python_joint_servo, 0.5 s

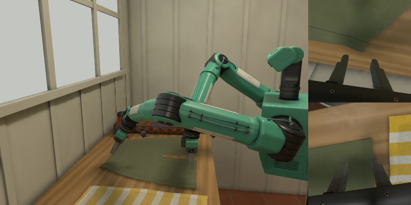R joints 128 -16 -117 94 -48 56 -108, 409 196 102, 0 0 -100, -27 96 0, 42. L joints 110 24 -122 76 85 -59 71, 801 203 103, 48 13 -87, -27 96 0, 42. Torso joints 516. Base. Camera 124 1153 585, 42 -88 -21, -90 -43 -1
right.servo_j([2.241, -0.282, -2.046, 1.635, -0.841, 0.985, -1.893])
right.gripper.move(0.042)
left.servo_j([1.913, 0.427, -2.135, 1.323, 1.480, -1.034, 1.233])
left.gripper.move(0.042)
torso.move(0.516)
base.move(0.000, 0.000, 0.000)

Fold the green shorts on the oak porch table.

right.servo_j([2.211, -0.292, -2.035, 1.620, -0.872, 0.996, -1.874])
left.servo_j([1.905, 0.416, -2.138, 1.311, 1.470, -1.024, 1.239])
torso.move(0.515)
